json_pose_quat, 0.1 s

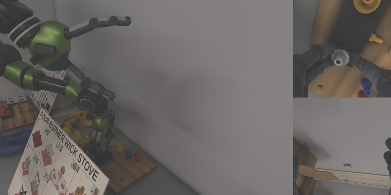R 651 -272 471, 97 -8 -24, 24 -2 97, 126, tips 0 -75 146, 12 74 147, -12 74 147. L 600 40 59, -12 -12 -98, 65 74 -18, 17, tips 0 17 144, 12 -17 146, -12 -17 146. Base. Camera 632 -698 562, 17 91 -37, 98 -19 0
{"right": {"position": [0.651, -0.272, 0.471], "rotation": [0.456, 0.579, 0.533, 0.416], "gripper": 0.126, "thumb": [0.000, -0.075, 0.146], "index": [0.012, 0.074, 0.147], "middle": [-0.012, 0.074, 0.147]}, "left": {"position": [0.600, 0.040, 0.059], "rotation": [0.036, -0.352, -0.932, 0.081], "gripper": 0.017, "thumb": [0.000, 0.017, 0.144], "index": [0.012, -0.017, 0.146], "middle": [-0.012, -0.017, 0.146]}, "base": [0.000, 0.000, 0.000]}

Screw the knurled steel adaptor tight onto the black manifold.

{"left": {"rotation": [0.035, -0.341, -0.936, 0.080], "gripper": 0.002, "thumb": [0.000, -0.010, 0.129], "index": [0.012, 0.005, 0.136], "middle": [-0.012, 0.006, 0.136]}}
